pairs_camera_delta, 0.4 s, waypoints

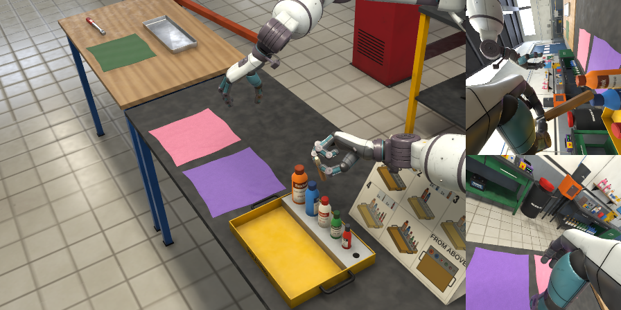R 35 -183 1774, 11 72 68, -99 5 10, 69, tips 21 13 153, 30 102 155, 5 103 154. L 241 30 1548, -84 55 4, 47 75 -46, 1, tips 24 -42 133, 28 -72 135, 9 -55 79. Base. Camera 1288, -9 -77 -63

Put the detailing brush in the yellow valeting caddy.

R: position x=+0 y=+0 z=+0 rotation rx=+0.1 ry=+0.0 rz=+0.0 grip=+1 thumb thumb_x=+0 thumb_y=+0 thumb_z=+0 index index_x=+0 index_y=+0 index_z=+0 middle middle_x=+0 middle_y=+0 middle_z=+0 | L: position x=+23 y=+56 z=-99 rotation rx=-9.6 ry=+5.9 rz=+25.4 grip=-1 thumb thumb_x=+2 thumb_y=-5 thumb_z=-2 index index_x=+0 index_y=+5 index_z=-2 middle middle_x=+0 middle_y=-1 middle_z=-1 | base forward=+0 left=+0 turn_left=+0.0
